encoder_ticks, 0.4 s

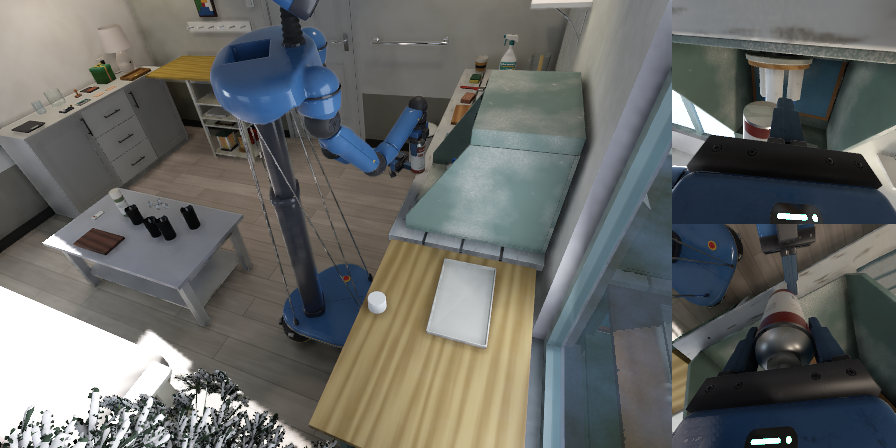R joints -40 33 87 4 -111 87, 497 149 1080, 7 13 -99, 70 70 14, 66. L joints 29 -1 67 94 -76 -120, 506 203 935, 68 -73 -3, 73 68 12, 0. Torso joints 801. Base. Camera 65 -1308 1993, 0 75 -66, 99 -11 -12
1594,2418,3033,2088,784,3033,66,2375,2042,2813,3122,1183,678,0,801,0,0,2048

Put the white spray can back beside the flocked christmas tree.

1610,2226,3265,2092,781,2980,56,2341,1989,2981,3067,1229,829,0,802,0,0,2048
